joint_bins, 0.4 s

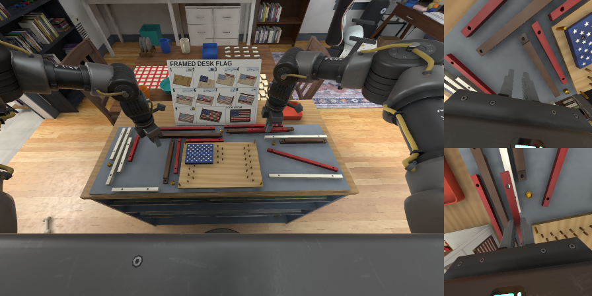R joints 93 21 -110 78 -71 7 57, 594 -206 89, 0 1 -100, -100 -2 0, 12. L joints 100 33 -124 100 -61 4 -72, 523 280 78, -1 0 -100, -73 -69 0, 18. Torso joints 788. Base. Head 0 56. Camera 121 0 632, 56 0 -83, 0 -100 0

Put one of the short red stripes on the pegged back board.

130 98 126 145 133 126 174 1 128 152 125 108 126 134 143 42 128 128 128 128 128 128
